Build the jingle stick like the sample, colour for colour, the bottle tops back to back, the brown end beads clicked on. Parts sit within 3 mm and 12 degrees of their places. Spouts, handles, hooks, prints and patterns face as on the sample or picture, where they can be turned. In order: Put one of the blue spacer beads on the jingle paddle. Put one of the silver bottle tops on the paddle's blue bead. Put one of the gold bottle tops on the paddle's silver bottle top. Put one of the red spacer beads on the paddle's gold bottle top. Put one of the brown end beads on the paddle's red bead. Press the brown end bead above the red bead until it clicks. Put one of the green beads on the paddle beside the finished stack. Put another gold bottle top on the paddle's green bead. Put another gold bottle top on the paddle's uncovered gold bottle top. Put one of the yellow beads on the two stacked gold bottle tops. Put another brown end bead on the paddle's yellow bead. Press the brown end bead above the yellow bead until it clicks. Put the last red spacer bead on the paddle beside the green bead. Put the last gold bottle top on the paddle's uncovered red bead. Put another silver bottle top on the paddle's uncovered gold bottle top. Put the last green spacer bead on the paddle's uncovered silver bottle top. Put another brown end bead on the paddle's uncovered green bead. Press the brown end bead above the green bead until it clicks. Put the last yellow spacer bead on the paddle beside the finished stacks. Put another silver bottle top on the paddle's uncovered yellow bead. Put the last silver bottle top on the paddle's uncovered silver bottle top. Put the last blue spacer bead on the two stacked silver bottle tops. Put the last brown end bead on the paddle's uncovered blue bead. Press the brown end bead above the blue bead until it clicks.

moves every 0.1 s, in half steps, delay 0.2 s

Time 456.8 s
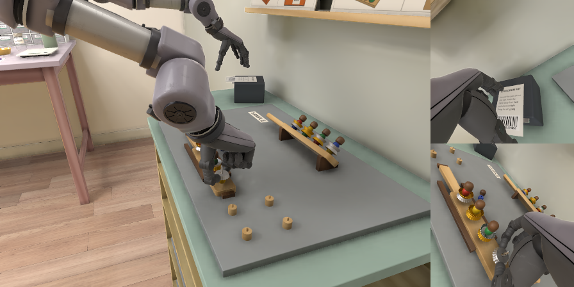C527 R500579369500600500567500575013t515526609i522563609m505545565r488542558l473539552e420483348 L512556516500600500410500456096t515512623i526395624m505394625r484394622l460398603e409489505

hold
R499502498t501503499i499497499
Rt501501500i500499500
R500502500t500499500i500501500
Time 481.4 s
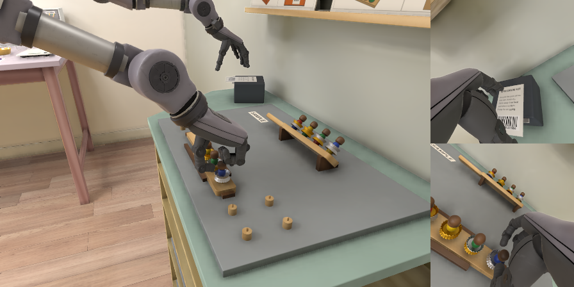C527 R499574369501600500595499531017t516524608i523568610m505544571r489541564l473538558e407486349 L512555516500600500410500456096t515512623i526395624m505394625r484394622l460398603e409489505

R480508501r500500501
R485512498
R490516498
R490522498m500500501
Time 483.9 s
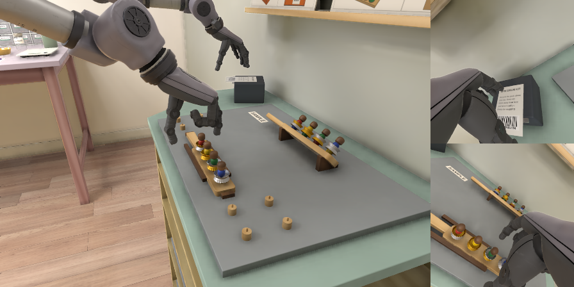C527 R486557379500600499595501531052t515501624i525593625m505543575r489540566l473538559e399472337 L512555516500600500410500456096t515512623i526395624m505394625r484394622l460398603e409489505

R473458526t500493499
R482476516
R491490508
hold
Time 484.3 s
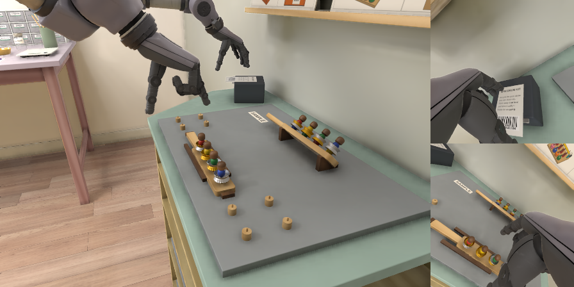C527 R479545385500600500595501531070t515489623i526605625m505543575r489540566l473538559e402458329 L512555516500600500410500456096t515512623i526395624m505394625r484394622l460398603e409489505

hold
hold
hold
hold
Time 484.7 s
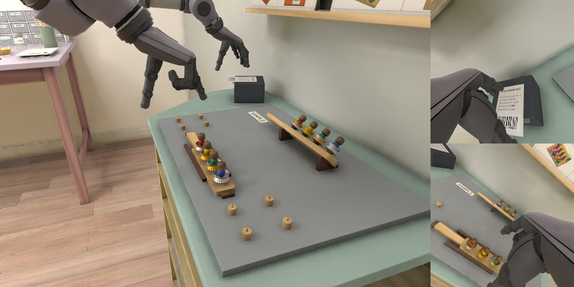C527 R477544386499600500595501531071t515488623i526605625m505543575r489540566l473538559e403456328 L512555516500600500410500456096t515512623i526395624m505394625r484394622l460398603e409489505

R500500497
hold
hold
hold
hold
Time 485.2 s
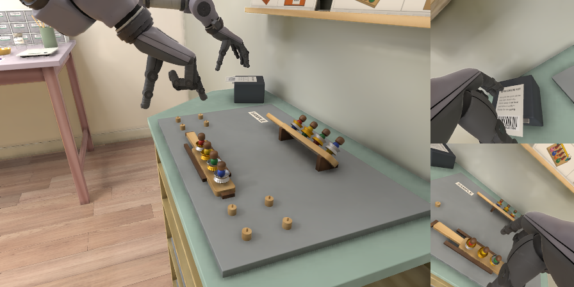C527 R478544386499600500595501531071t515488623i526605625m505543575r489540566l473538559e404456328 L512555516500600500410500456096t515512623i526395624m505394625r484394622l460398603e409489505

hold
hold
hold
hold
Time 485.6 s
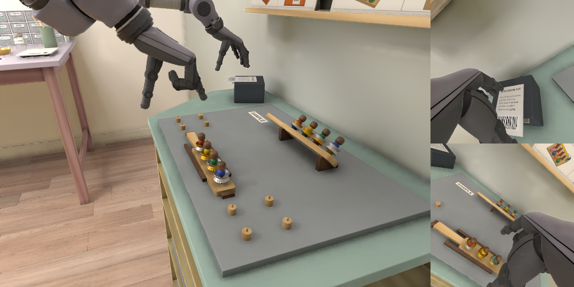C527 R477544386499600500595501531071t515488623i526605625m505543575r489540566l473538559e404456328 L512555516500600500410500456096t515512623i526395624m505394625r484394622l460398603e409489505

hold
hold
hold
hold
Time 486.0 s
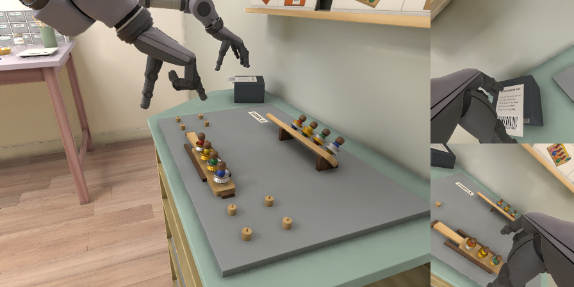C527 R477544386499600500595501531071t515488623i526605625m505543575r489540566l473538559e404456328 L512555516500600500410500456096t515512623i526395624m505394625r484394622l460398603e409489505

done
